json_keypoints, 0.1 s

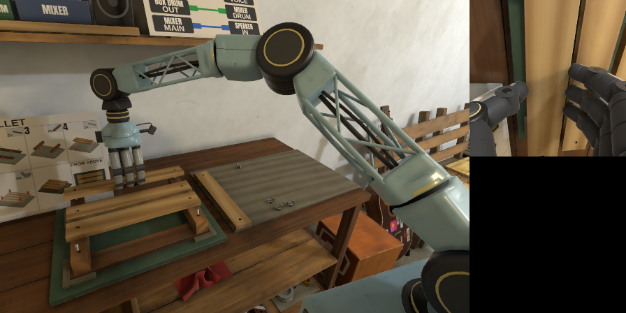R 678 540 120, -11 -2 -99, -98 -18 11, 49, tips 0 -38 175, 30 34 178, 0 34 178, -30 34 178. Base. Camera -59 470 546, 84 -32 -45, -33 -94 6
{"arm": {"points": [691.4, 541.4, 239.6, 711.2, 545.8, 116.5, 644.3, 533.2, 124.3], "thumb": [0.0, -38.2, 175.4], "index": [30.3, 33.9, 177.9], "middle": [0.0, 33.7, 177.7], "ring": [-30.3, 33.5, 177.9]}, "base": [0.0, 0.0, 0.000]}

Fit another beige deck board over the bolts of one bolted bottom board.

{"arm": {"points": [692.9, 541.8, 231.2, 704.5, 544.4, 108.7, 652.0, 534.6, 115.4], "thumb": [0.0, -5.7, 164.5], "index": [30.3, 16.3, 173.7], "middle": [0.0, 16.0, 173.5], "ring": [-30.3, 15.7, 172.8]}}
